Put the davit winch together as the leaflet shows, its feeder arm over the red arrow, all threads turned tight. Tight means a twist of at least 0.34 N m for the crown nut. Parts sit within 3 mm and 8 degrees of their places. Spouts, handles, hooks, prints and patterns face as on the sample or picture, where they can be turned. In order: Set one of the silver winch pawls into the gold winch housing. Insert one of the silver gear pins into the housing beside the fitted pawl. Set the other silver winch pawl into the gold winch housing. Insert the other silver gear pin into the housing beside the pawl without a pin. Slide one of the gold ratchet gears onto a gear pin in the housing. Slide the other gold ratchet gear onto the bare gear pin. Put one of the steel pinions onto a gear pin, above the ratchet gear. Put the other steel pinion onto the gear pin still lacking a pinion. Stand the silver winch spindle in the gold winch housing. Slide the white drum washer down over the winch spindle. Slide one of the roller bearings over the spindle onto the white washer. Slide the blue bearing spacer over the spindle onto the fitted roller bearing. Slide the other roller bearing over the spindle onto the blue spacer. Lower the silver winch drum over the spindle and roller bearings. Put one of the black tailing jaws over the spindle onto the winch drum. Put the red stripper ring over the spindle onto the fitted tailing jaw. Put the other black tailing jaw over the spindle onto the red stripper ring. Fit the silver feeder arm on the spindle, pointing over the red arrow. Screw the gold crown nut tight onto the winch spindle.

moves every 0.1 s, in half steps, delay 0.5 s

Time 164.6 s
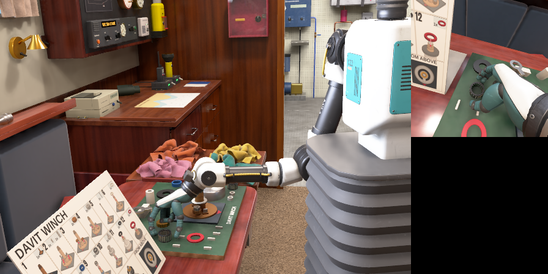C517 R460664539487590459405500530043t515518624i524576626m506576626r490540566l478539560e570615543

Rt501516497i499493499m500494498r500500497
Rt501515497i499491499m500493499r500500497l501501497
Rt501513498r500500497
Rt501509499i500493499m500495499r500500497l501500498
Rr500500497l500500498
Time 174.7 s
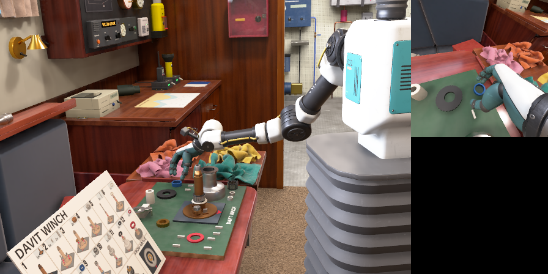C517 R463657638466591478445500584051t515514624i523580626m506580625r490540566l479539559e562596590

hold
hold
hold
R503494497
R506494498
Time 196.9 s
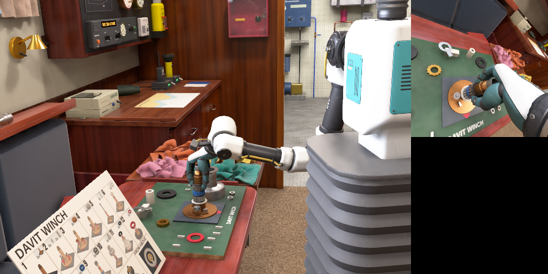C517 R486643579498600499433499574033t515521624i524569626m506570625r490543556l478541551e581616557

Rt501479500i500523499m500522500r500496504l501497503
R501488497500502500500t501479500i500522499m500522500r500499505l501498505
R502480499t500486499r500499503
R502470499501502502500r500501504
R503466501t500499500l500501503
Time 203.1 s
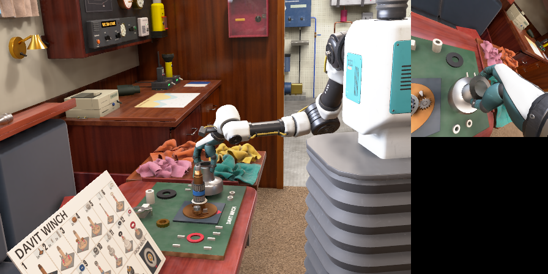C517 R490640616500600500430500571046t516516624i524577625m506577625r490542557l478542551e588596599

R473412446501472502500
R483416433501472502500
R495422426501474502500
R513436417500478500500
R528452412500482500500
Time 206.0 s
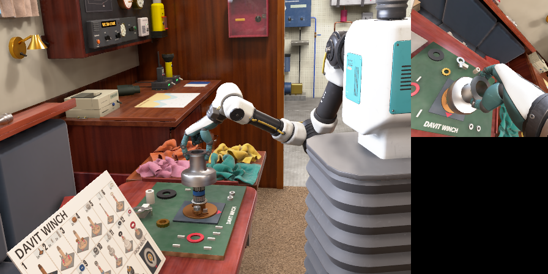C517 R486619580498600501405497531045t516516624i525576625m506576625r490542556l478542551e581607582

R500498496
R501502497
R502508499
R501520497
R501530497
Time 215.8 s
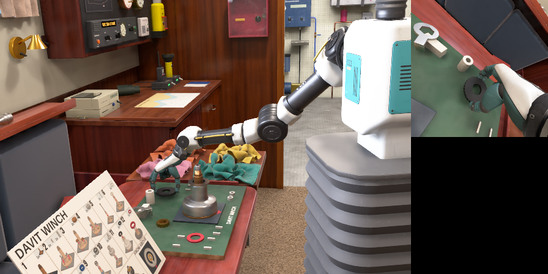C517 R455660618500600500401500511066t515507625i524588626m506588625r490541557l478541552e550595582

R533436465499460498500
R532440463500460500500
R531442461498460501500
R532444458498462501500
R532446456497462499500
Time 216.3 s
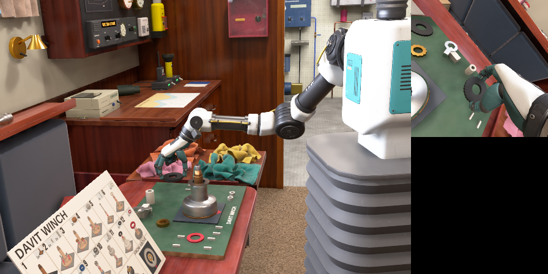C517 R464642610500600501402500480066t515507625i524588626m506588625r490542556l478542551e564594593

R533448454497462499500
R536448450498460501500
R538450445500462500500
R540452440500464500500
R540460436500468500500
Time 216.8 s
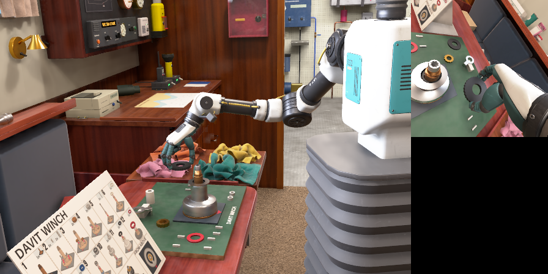C517 R472630601500600501412500452066t515507625i524588626m506588625r490543556l478542551e571588603

R539472438497474499500
R531490450497482499500
R522506465499488498500
R511522480
R505532491
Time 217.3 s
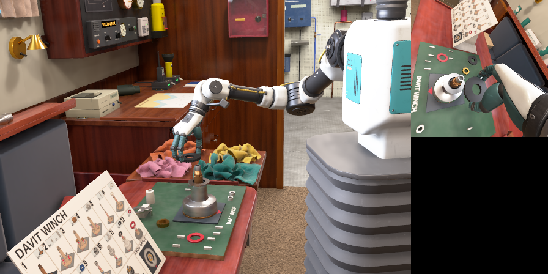C517 R481619588499600501432500427066t515507625i524588626m506588625r490543556l478542551e575580610

R501532497
R499526498
R499514498
R501502497
hold
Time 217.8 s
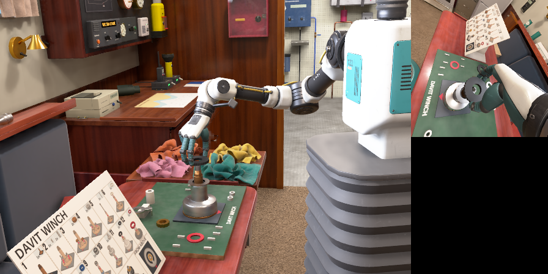C517 R486622580500600500439500421066t515507625i524588626m506588625r490543556l478542551e577582609

hold
hold
hold
hold
R497498499
hold
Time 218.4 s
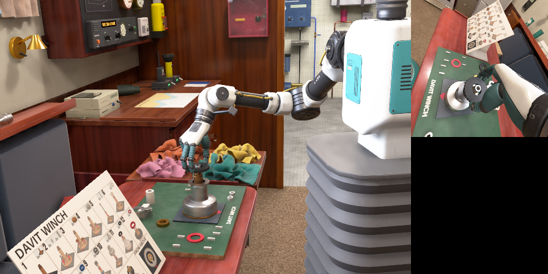C517 R486626580500600500439500421066t515507625i524588626m506588625r490543556l478542551e577585607

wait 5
R500500496499500503500
R502504495
R502508495
R500510496
R499510498
R499510498
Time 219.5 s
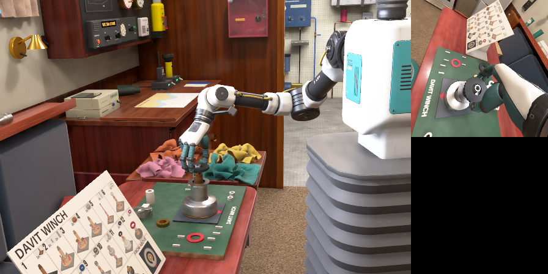C517 R485627580500600500439499421066t515507625i524588626m506588625r490543556l478542551e577586606

R501510497
R501510497
R501512497
R501512497
R501516497
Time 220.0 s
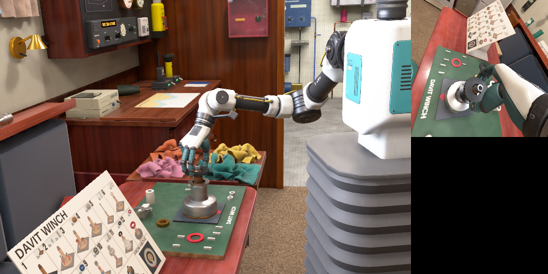C517 R485630580499600500439499421066t515507625i524588626m506588625r490543556l478542551e578588605

R501520497
R501518497
R499512498
R499506498
hold
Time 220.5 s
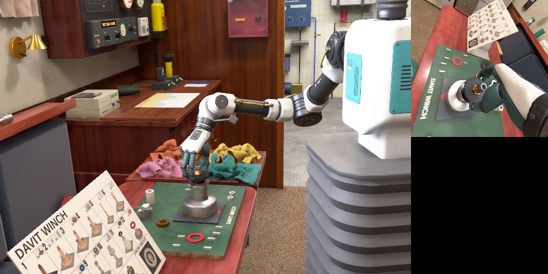C517 R486634580499600500439499421066t515507625i524588626m506588625r490543556l478542551e578590603

hold
R502498499500498500500t501517499i498490500m501491499
R502498499500496500500t500506500i499497500m500497500
Rt500499500i500501500m500501500
Rt500497500i501503500m500503500
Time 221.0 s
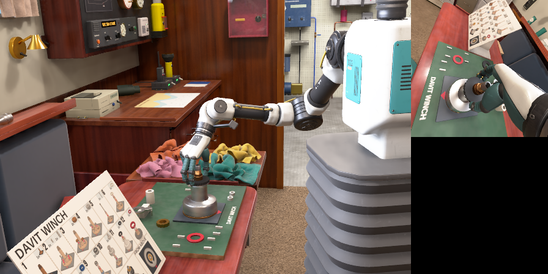C517 R485637579499600500439499421066t515507625i524588626m506588625r490543556l478542551e578592601

Rt500496500i500505500m500505500
R501496497t500491500i500509500m500508500r500500503l501498504
R500488496500502500500t500493500i500505500m500506500r500499504l500499503
R500478496500504500500m500503500r500498507l501498506
R500472496r500499504
R505474491r500501504l500500503
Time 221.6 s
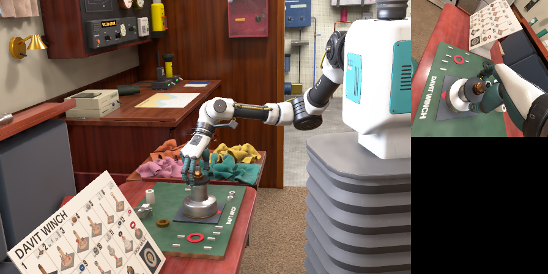C517 R486637580499600499440499420072t515504624i524591626m506591625r490543556l478542551e578592601

R512482476499498498500r500500502l500500502
R519494457498494496500r500500502
R522506432495490493500
R517516417494486492500r500499501l501500501
R503528410493480488500r500499501
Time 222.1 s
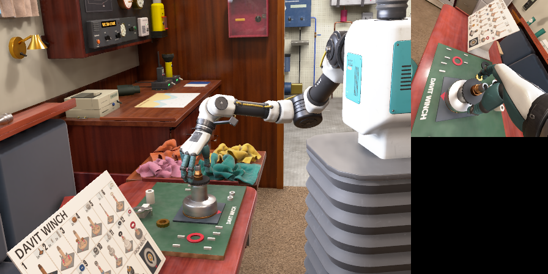C517 R486633579499600499439499421084t515497624i524596626m506596625r490541563l478539557e578590603

R487536412491476484500
R476546421490474480500r500500501
R471550432490472480500
R473554440492470480500
R476556447493470479500
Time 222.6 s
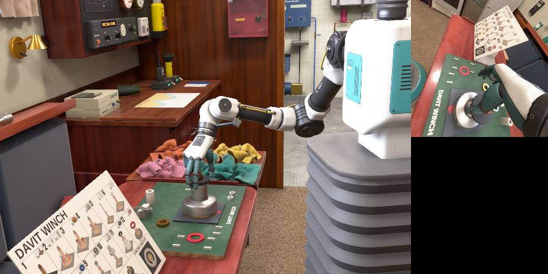C517 R490636563505600496447499415084t515497624i524596626m506596625r490540565l479539559e576600591

R482560451494472481500
R485562454496474480500
R492558460498478484500
R497548467499484487500
R503536481500490494500
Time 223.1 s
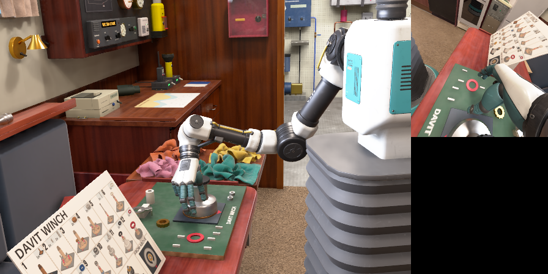C517 R484649546525597491469499405084t515497624i524596626m506596625r490540566l479539559e555606565

R504522490
R505510496
hold
hold
hold
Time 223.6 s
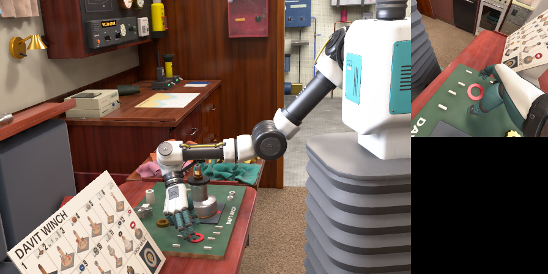C517 R482663537539592494486499401084t515497624i524596626m506596625r490540566l479539559e538598552

hold
hold
R502496499
hold
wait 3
Rt500499500i498502500m500494499
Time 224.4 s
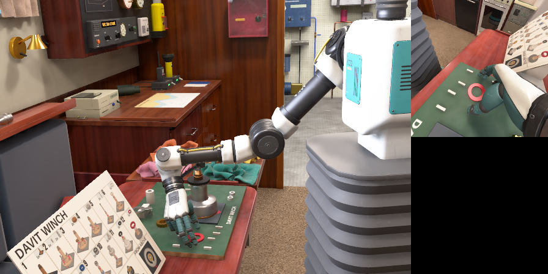C517 R482665537538592494486499401084t515497624i524596626m506596625r490540566l479539559e538598551

Rt501496500i496505500m499473492
Rt500493499i493507499m499453471
Rt500493499i493507498m500457455
Rt500495499
Rm501493481
Rm500498493
Rm500499495
Rt500505501i500495501m500500496
R502498499t500511501i500489501
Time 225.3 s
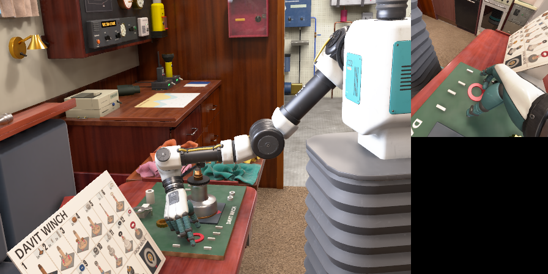C517 R482665537538592494486499401071t515489623i516605624m505546589r490540566l479539559e538598551

R504500498t500513501i500487501
Rt500511498i500486494
R504500498t500510493i500488490
Rt500507492i500494492
R504500498i500498495
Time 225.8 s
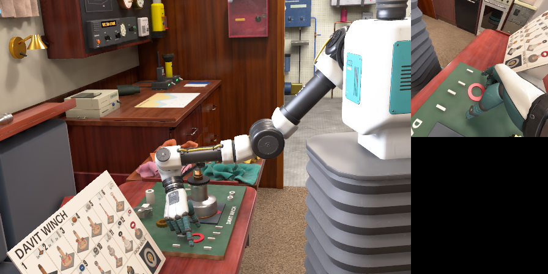C517 R482665537538592494486499401067t515491624i515602625m506543575r490540566l479539559e538598551

R504500498t500503496i499500500
R504502498t500505499i500496499m500500499r500500499
Rt499502497i500500499m501500500r500499500
R501500497t500500498r500499500
R501504497502500499500r500500501
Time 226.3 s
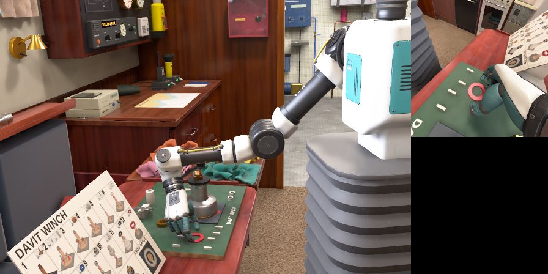C517 R482665537538592494486499401040t515508618i515583616m506544574r490540566l479539559e538598551

R504508498
R504512498m499500500r500501500
R502514499
R502510499
hold
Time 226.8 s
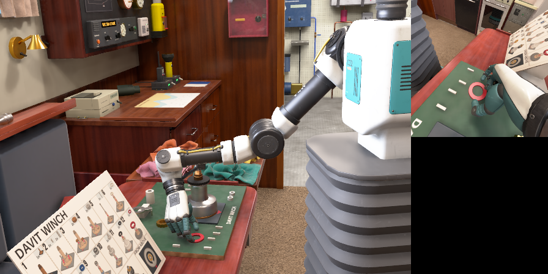C517 R483667537538592494486500401037t515511614i515583615m507544574r490540566l479539559e537597551

Rt497500501
Ri498500501
Rt496500501
Rt499505494i500495494
hold
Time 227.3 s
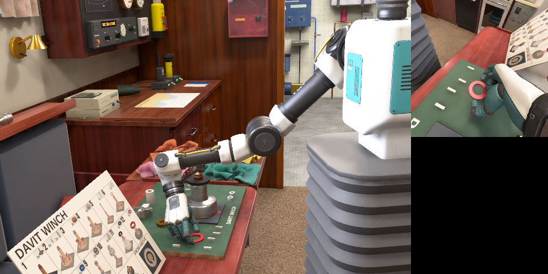C517 R482668537539592495486500401038t517511613i516583614m506543574r490540566l479539559e535595550

Rt499506494i500495494
Rt499505498i500496498
R503496497t500505499
Rt500502500i500498500
Rt500504500i500496499m500500498r500500498l500500499
Rm500500497r500500497l500500498
Rt501505499i501495499l500500497
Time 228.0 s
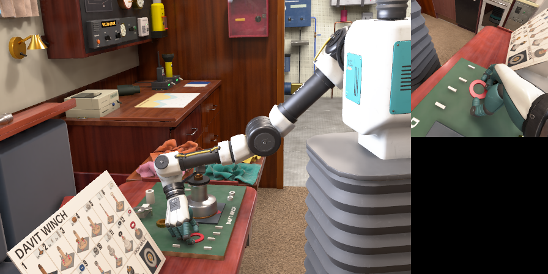C517 R483670537539592495486500401029t516516607i516577608m506543574r490540566l479539559e535595550

Rm500500497r500500497
Rt500506498i501494498m500500497l500501498
Ri501493498m501500497r500500497l500501498
hold
Rt500507498i501491498m500500497r500501498l500501498
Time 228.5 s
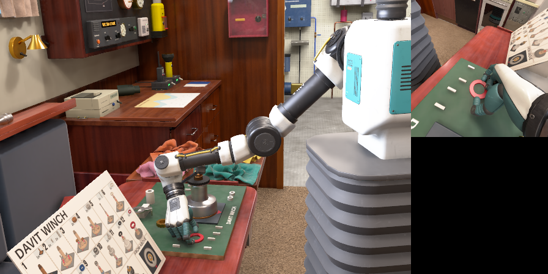C517 R483670537539592495486500401028t516517607i516577608m506544572r490540564l479539558e535596550

hold
R504498498t500509497i501490497m500500497r500501498l500501498
R506498498
Rt500510497i501489497m500501498r499501498l500500498
hold
hold
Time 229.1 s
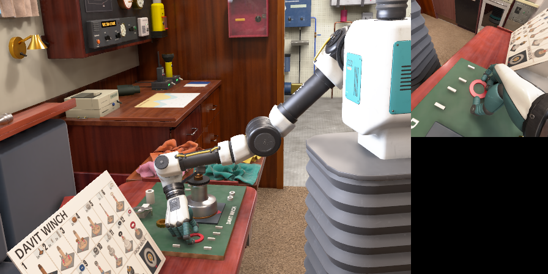C517 R483670537539592495486500401028t517518607i516577608m506544566r490541560l478541554e535595550

R504490498m500501499r500501498
R504482500
R503470501
R503460503500502500500
R506444510500508500500
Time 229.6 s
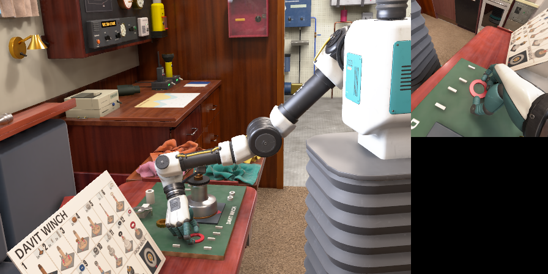C517 R483670537539592495486500401028t517518607i516577608m506545564r490542557l478541551e536596550

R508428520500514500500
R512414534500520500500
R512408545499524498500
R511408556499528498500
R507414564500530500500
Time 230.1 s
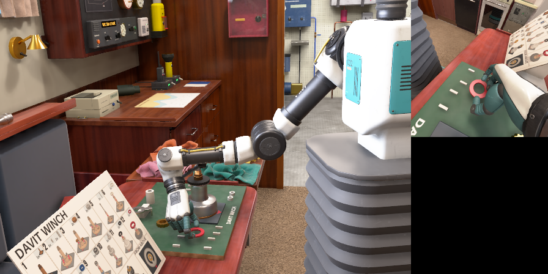C517 R484661539538592493483500402028t517518607i516577608m506545563r490543556l478541551e541600553

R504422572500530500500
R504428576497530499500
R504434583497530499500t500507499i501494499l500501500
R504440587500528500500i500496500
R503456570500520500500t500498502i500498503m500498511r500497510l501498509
